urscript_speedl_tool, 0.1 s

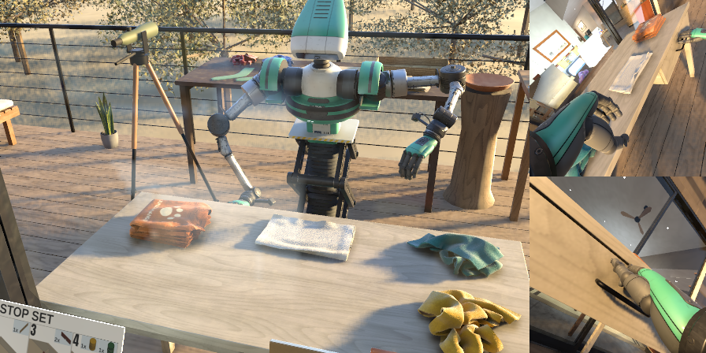R -156 1049 1679, -30 55 -78, -21 -83 -51, 0, tips 65 96 80, 23 81 105, 5 84 111, -13 79 106, -32 68 91. L 467 777 1549, -14 99 -8, 81 16 56, 35, tips 15 -22 124, 21 -72 125, 4 -72 125, -12 -72 122, -28 -74 110. Base. Camera 1733, -2 45 89, 100 4 0

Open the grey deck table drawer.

speedl(in_tool([0.000, -0.014, 0.010, 0.00, 0.00, 0.00]), a=5) # right
rq_move(255) # right
set_thumb([0.000, 0.000, 0.000]) # right
set_index([0.000, 0.000, 0.000]) # right
set_middle([0.000, 0.000, 0.000]) # right
set_ring([0.000, 0.000, 0.000]) # right
set_little([0.000, 0.000, 0.000]) # right
speedl(in_tool([0.000, 0.000, 0.000, 0.00, 0.00, 0.00]), a=5) # left
rq_move(163) # left
set_thumb([0.000, 0.000, 0.000]) # left
set_index([0.000, 0.000, 0.000]) # left
set_middle([0.000, 0.000, 0.000]) # left
set_ring([0.000, 0.000, 0.000]) # left
set_little([0.000, 0.000, 0.000]) # left
set_base([0.000, 0.000, 0.00])
